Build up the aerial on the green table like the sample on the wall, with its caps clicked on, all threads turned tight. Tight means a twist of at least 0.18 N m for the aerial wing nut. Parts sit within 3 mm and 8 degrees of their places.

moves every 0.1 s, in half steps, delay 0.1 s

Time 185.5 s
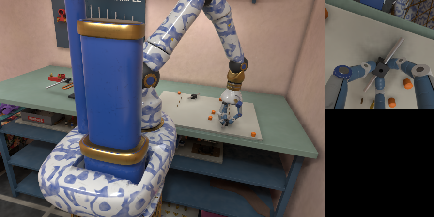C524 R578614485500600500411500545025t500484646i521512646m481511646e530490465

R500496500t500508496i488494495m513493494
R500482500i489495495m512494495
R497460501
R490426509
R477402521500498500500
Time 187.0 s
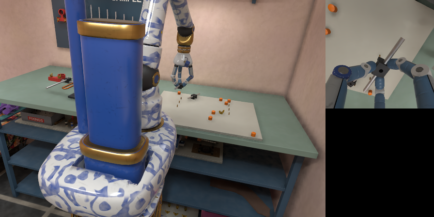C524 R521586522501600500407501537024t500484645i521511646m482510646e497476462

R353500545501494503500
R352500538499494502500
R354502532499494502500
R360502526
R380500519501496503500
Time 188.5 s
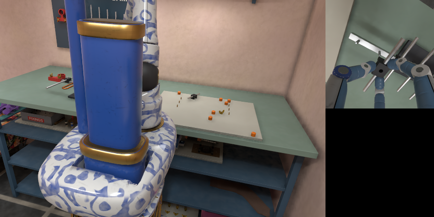C524 R462587536500600500405500530025t500484646i520512646m481510647e483479472

R503510497501496503500
R502510494501496503500
R502508494
R502508494499498502500
R504510495499498502500
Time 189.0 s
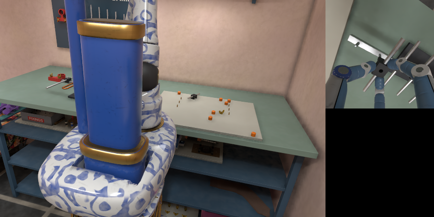C524 R462590535498600500404498528025t500484646i520512646m481511647e483479473

R504510495501498503500
R501510496501496503500
R501510498
R501510498
R501510498
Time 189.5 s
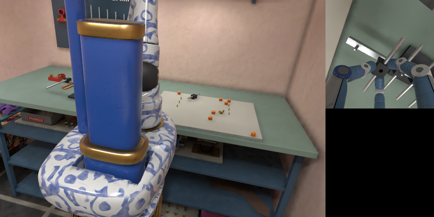C524 R463593534497600500403497525025t500484646i520512646m481510647e484479473

R500510500
R500510500
R500512500
R500512500
R500510500
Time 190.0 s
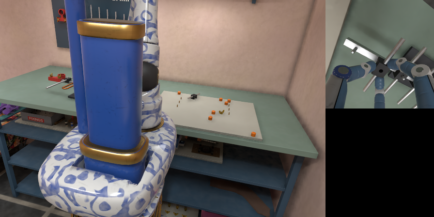C524 R463596534497600500403497525025t500484646i520512646m481511647e484480475

R501510498
R501510498
R500510500
R502510501
R502510501
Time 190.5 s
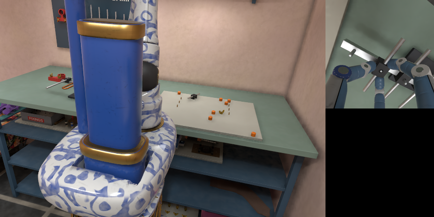C524 R463599534497600500403497525025t500484646i520512646m481511647e484481477

R500510500
R500510500
R500508500
hold
R500500500t500508497i487493494m515493493
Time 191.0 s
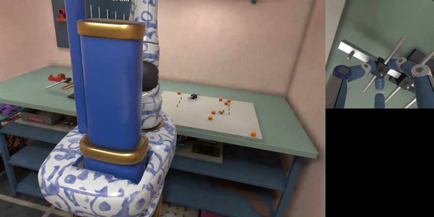C524 R463601534496600500403496525025t500484646i520512646m481511646e484482479

Rt500509496m516493492
hold
Ri486493494
Rm515493493
hold
Rt500506498i491495497m510495496
R500498500t500501499i498499499m502499499
Rt500499500i501500500m499500500
Rt500499500i501501500m499501500
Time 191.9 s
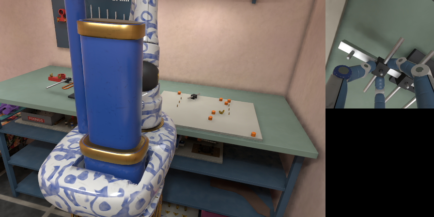C524 R463601534496600500403496525026t500484646i521512646m481511646e484482479

Rt500498500i501501500m499501500
Rt500498500i502501500m498501500
Rt500491500i506504500m494503500
Rt500494500i503502500m497502500
R500488500t500493500i504503500m496502500
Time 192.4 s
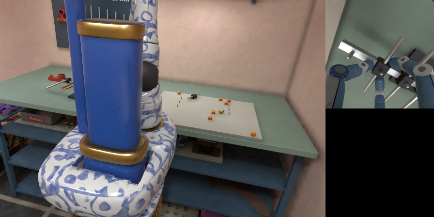C524 R463601534496600500403496525037t500477646i526514647m477513647e484482479

R502470501t500491500i507504500m493504500
R512452503500502500500t500488500i509506500m491505500
R527438508498504499500t500490500i506504500
R559446519498510499500i502501500
R598470530498516499500i499499500
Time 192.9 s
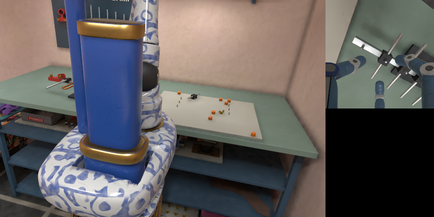C524 R467589535497600500404497528060t500463646i534520647m468518647e485479473

R624492539498518499500
R638500542499520497500
R635506541501522498500
R627514538501522498500
R627526538500522496500
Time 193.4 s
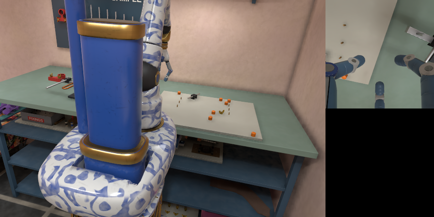C524 R502588546497600500411497545060t500462646i533519647m467519647e495482477

R631540539500522496500
R632550542501522496500
R629554538501522496500
R611548534501518496500
R590540527501514496500
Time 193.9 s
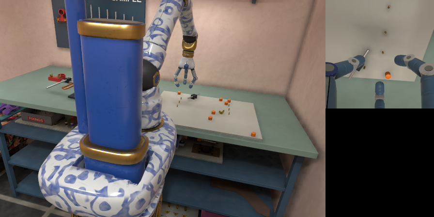C524 R537599556499600499422500562060t500462646i533519647m467519647e510494490

R565530520503512497500
R542520514503508499500
R521510506501504498500
R506504502
R499500502
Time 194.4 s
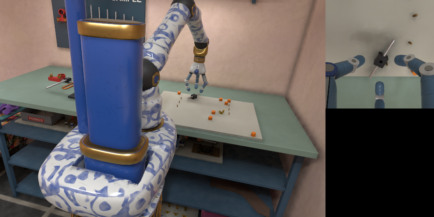C524 R550605560499600499427500568060t500462646i533519647m467519647e518504496

hold
Ri499500500m501500500
R500506500t500505500i495497500m505497500
R497516501500498500500
R497528501
R499536502t500504500i495497500m505497500
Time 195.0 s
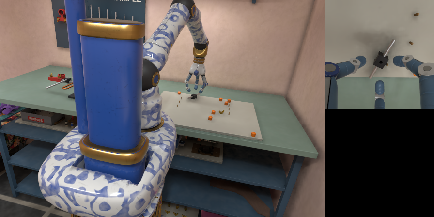C524 R550607560500600499426500568053t500466646i530517647m470517647e518505497

R500532500t500504500
R500524500t500504500i495497500m505497500
R500514500t500504500i495497500m505497500
Rt500504500i495497500m505497500
Rt500504500i495497500m505497500
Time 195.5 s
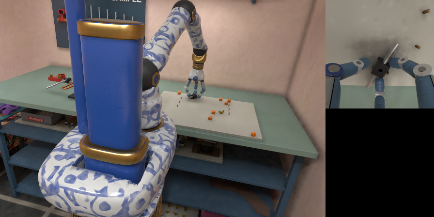C524 R550614560500600499426500567041t500471646i524514647m476514647e519508499

Rt500504500i495497500m505497500
Rt500504501i499500500m501500500
Rt500504500
Rt500505500i500501499m500501499
Rt500506500
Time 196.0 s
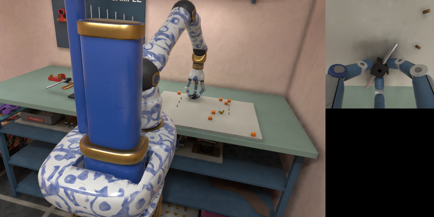C524 R550614560500600499426500567031t500477647i521511647m479511647e519508499

Rt500505500
Rt500505500
Rt500503498i494497498m506497498
Rt500507496i488493495m512493495
Rt500511494i482489491m518489491
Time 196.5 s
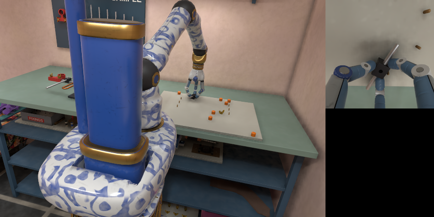C524 R550614560500600499426500567028t500483647i521513647m479513647e519508499

hold
hold
R500488500
R500470500i484492492m516492492
R493440497502498501500
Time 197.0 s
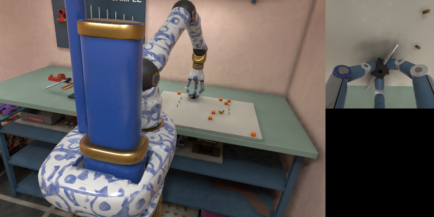C524 R550613560500600499426500567025t500484646i519511646m481511646e519508499

R480408492500496500500
R450398480500492500500
R410408466500486500500
R380434455497480501500
R365462449497476501500
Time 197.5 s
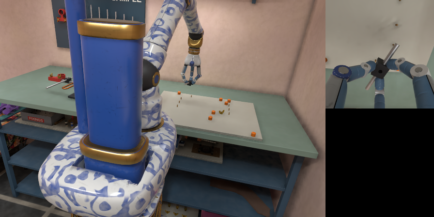C524 R539592556501600501422500563025t500484646i519511646m481511646e511493488

R360482446497476501500
R355492442497476501500
R357498443499476502500
R362500445499476502500
R379500452497480501500
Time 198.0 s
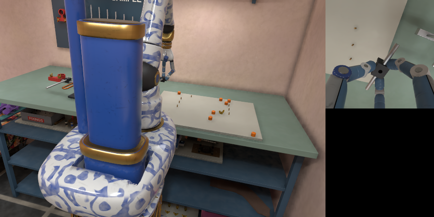C524 R501586542501600501410500544025t500484646i519511646m481511646e494480473

R402500461497484501500
R429500472497488503500
R454500482499492502500
R476502490499496502500
R491500496
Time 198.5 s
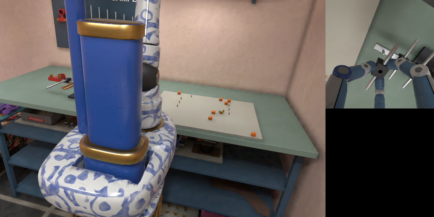C524 R477586532501600501405500531025t500484646i519511646m481511646e487477467

hold
hold
R500500500
R501502498
R501506496
R501510496
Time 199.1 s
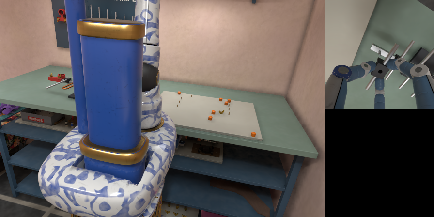C524 R476587532500600500405500530025t500484646i519511646m481511646e487477467

R502510494
R502510494499498502500
R502508494
R502510494
R502510494
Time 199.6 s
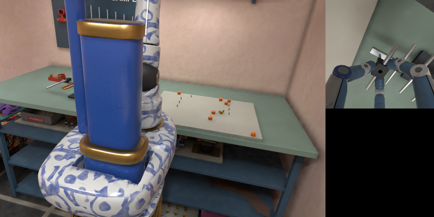C524 R476589530499600500404499530025t500484646i519511646m481511646e487477467

R501508496
R501508496
R501510496
R501510498
R500510500
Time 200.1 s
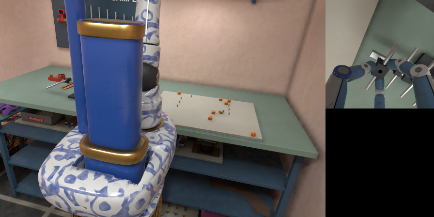C524 R477592529499600500404499530025t500484646i519511646m481511646e488477468

R500512500
R501512498
R500510500
R500510500
R500510500
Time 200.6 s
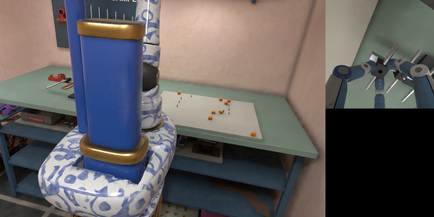C524 R477595529499600500404499529025t500484646i519511646m481511646e488478470

R501510498
R501512498
R500512500
R500510500
R500510500
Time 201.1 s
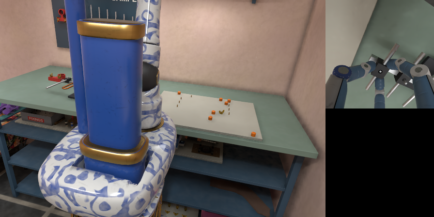C524 R477599529499600500404499530025t500484646i519511646m481511646e488479473

R500510500
R502510501
R500508500
hold
hold
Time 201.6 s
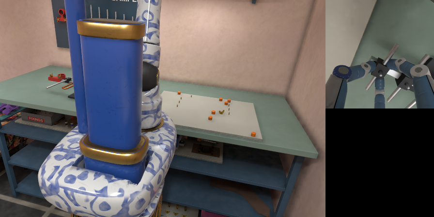C524 R477601529499600500404499530025t500484646i519511646m481511646e488480475

R500500500t500506497i491496496m509496496
Rt500501500i499500500m501500500
Rt500499500i501500500m499500500
Rt500498500i501500500m499500500
R500500500t500498500i502501500m499501500
Rt500497500i502501500m498501500
Rt500491500i506504500m494504500
Rt500491500m493504500
Ri503502500m496502500
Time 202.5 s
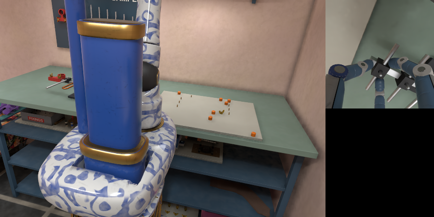C524 R477601529499600500404499530034t500479646i523513646m477513646e488480475

R500496500t500496500i501501500
R500482500i499500500m501499500
R502464501
R513444510
R529436524
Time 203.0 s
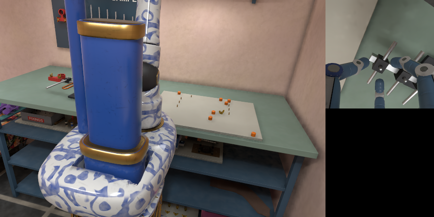C524 R477596529499600500404499529044t500471646i526515646m474515646e488479472

R557454551500504500500
R584480575498506499500
R601496587498506499500
R606502592500506500500
R600512585503506499500
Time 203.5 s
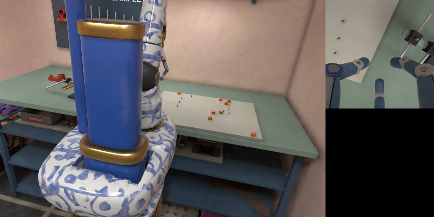C524 R497587547499600499406500533044t500470646i526515646m474515646e494481476

R590526577503506499500
R587546573503506499500e535560570
R587562573503506497500
R575564565503506497500
R558554549503504499500
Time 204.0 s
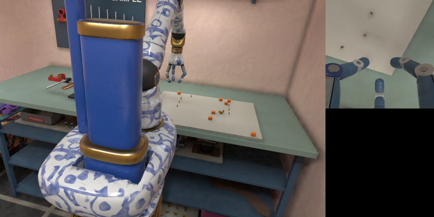C524 R522598567499600499408500539044t500470646i526515646m474515646e505497496

R538538534503504499500
R523524522
hold
R504502501
R500500500
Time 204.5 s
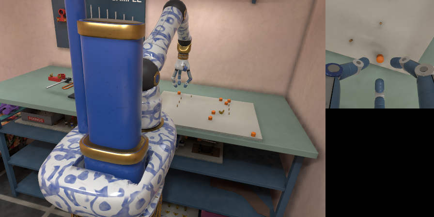C524 R530605574500600500409500541044t500470646i526515646m474515646e511508503

hold
R500502500t500502500i498499500m502499500
R500512500t500504500i496497500m504498500
R499526502t500504500
R497536501t500504500i496497500m504498500
R498540499t500504500i496498500m504498500
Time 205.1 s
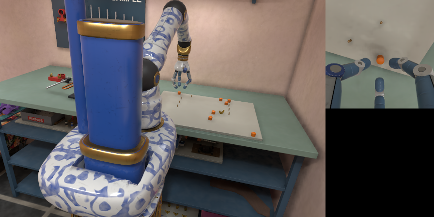C524 R530608574500600500409500541037t500474646i523513646m477513646e511510504

R500534500t500504500i496498500m504498500
R500524500t500502499i497499499m503499499
R500510500t500505498i493496497m507496497
Rt500501500i499499500m501500500
Rt500503499i496497498m505497498
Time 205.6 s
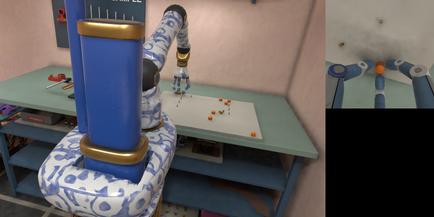C524 R530616574500600500409500541025t500479645i517510645m482510645e511513506

R500500500t500506498i492495497m508495497
Rt500502501i500500501m501499501
Rt500505502i500500503m503498503
Rt500498501i501501501m499501501
Rt500502498i494497497m505497497
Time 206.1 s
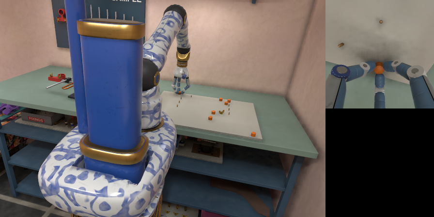C524 R530616574500600500409500541017t500483646i514508646m486508646e511513506

Rt500502497i493496495m505497495
Rt500500499i498499498m501499498
Rt500501500i498499499m502499499
Rt500502499i497498499m503499499
Rt500504498i495498498m505498498
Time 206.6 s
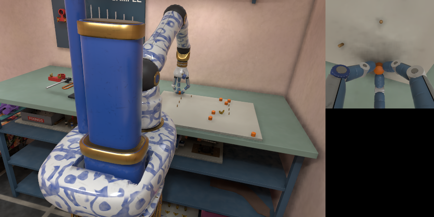C524 R529616574500600500409500541015t500483645i513507644m487507644e511513506

Rt500505498i493497497m506497497
Rm506497497
Ri493496497m507497497
Rt500505498
Rm507496497
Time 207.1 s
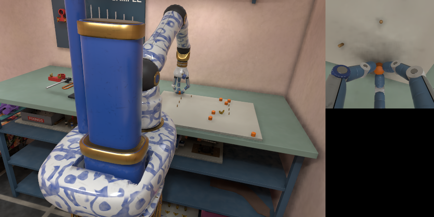C524 R530616574500600500409500541014t500484645i512507645m488507644e511513506

hold
Ri492496496
R500496500m508496496
R500482500t500506498i491495495
R498462499
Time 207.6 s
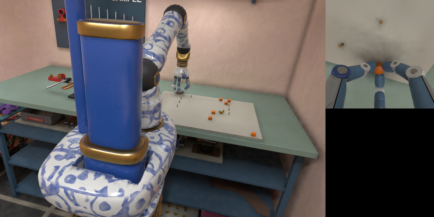C524 R530615574500600500409500541013t500484645i512507645m488507644e511513506

R490430498t500506497
R472404495m509495496
R435400491t500507497i490495495m509495495
R398414485
R372442481
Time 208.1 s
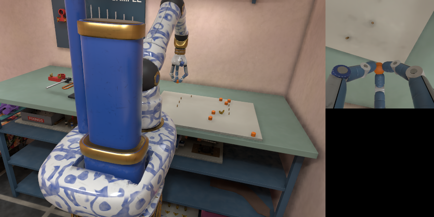C524 R522596573500600501409500541013t500484645i512507645m488507645e506502500

R359468476
R353486476498500499500
R353496476
R353500476
R354500476
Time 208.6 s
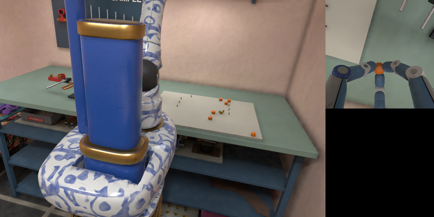C524 R484587567501600501409500541013t500484645i512507645m488507645e489492493

R354500476
R354500476
R354500476
R355500475
R359500476
